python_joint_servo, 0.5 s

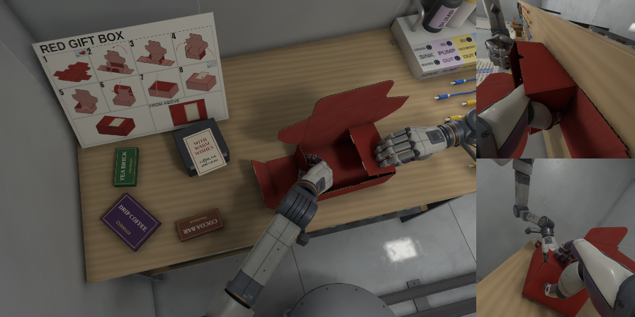R joints 30 42 -44 84 134 -66 -93, 476 -106 84, -3 71 -71, -3 71 71, 59, tips 15 10 124, 21 84 125, 4 85 125, -12 84 122, -28 86 109. L joints 19 35 -45 110 33 -45 -54, 525 84 17, 69 7 -72, -3 100 7, 0, tips 14 -38 124, 17 -51 124, 6 -50 126, -12 -48 121, -28 -48 109. Torso joints 677. Base. Camera 251 338 921, 36 -9 -93, -23 -97 0
right.servo_j([0.518, 0.733, -0.766, 1.464, 2.342, -1.147, -1.629])
right.gripper.move(0.059)
right.move_thumb(0.015, 0.010, 0.124)
right.move_index(0.021, 0.084, 0.125)
right.move_middle(0.004, 0.085, 0.125)
right.move_ring(-0.012, 0.084, 0.122)
right.move_little(-0.028, 0.086, 0.109)
left.servo_j([0.339, 0.604, -0.793, 1.915, 0.569, -0.792, -0.946])
left.gripper.move(0.000)
left.move_thumb(0.014, -0.038, 0.124)
left.move_index(0.017, -0.051, 0.124)
left.move_middle(0.006, -0.050, 0.126)
left.move_ring(-0.012, -0.048, 0.121)
left.move_little(-0.028, -0.048, 0.109)
torso.move(0.677)
base.move(0.000, 0.000, 0.000)

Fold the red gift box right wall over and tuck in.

right.servo_j([0.665, 0.764, -0.933, 1.605, 2.044, -1.012, -1.328])
right.gripper.move(0.061)
right.move_thumb(0.015, 0.011, 0.125)
right.move_index(0.021, 0.088, 0.126)
right.move_middle(0.004, 0.081, 0.126)
right.move_ring(-0.013, 0.081, 0.122)
right.move_little(-0.028, 0.083, 0.109)
left.servo_j([0.307, 0.611, -0.801, 1.881, 0.544, -0.707, -0.979])
left.move_thumb(0.020, -0.072, 0.107)
left.move_index(0.020, -0.035, 0.117)
left.move_middle(0.005, -0.040, 0.120)
left.move_ring(-0.011, -0.046, 0.119)
left.move_little(-0.027, -0.048, 0.109)
torso.move(0.676)
